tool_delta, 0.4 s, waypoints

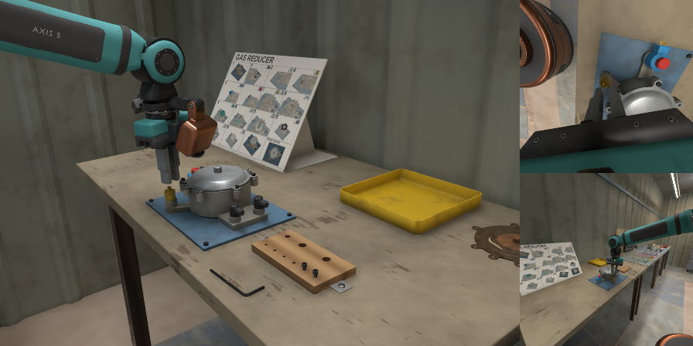R -192 299 840, 0 100 0, 53 0 85, 13. Base. Camera 383, -2 34 94, 100 5 0

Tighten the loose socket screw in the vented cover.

R499509500500500436500 B500500500
